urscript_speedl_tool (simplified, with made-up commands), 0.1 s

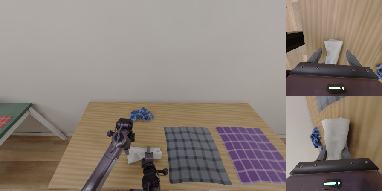R 34 769 239, 0 56 83, 0 83 -56, 42. L -94 697 250, 0 99 -13, 0 13 99, 80. Base. Head 0 45. Camera 1635, 0 71 71, 100 0 0

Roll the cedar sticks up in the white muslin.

right: speedl(in_tool([0.000, -0.002, 0.000, 0.33, 0.00, -0.01]), a=5)
right: rq_move(163)
left: speedl(in_tool([-0.032, 0.037, 0.027, 0.43, 0.00, 0.00]), a=5)
left: rq_move(69)
set_base([0.000, 0.000, 0.00])
set_head([0.00, 0.00])
